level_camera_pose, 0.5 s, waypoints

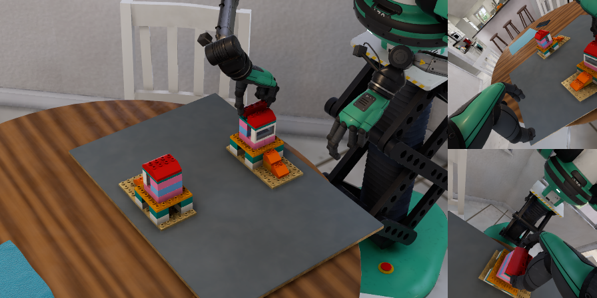R 81 1006 1452, -1 100 0, 82 1 58, 59, tips 15 10 124, 24 84 126, 6 84 125, -10 43 56, -22 42 51. L 281 974 1252, 0 100 0, 82 0 58, 66, tips 15 -6 124, 23 -87 125, 7 -87 125, -10 -40 66, -21 -39 59. Base. Camera 1162, 1 62 79, 100 -1 0
R520752613499600500582501558059t500500500i500500500m500500500r500500500l500500500 L570743563500600500582500558066t500500500i500500500m500500500r500500500l500500500 B500500500

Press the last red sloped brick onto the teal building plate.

R521753612501600500582499557044t501511499i500493500m500494499l501499500
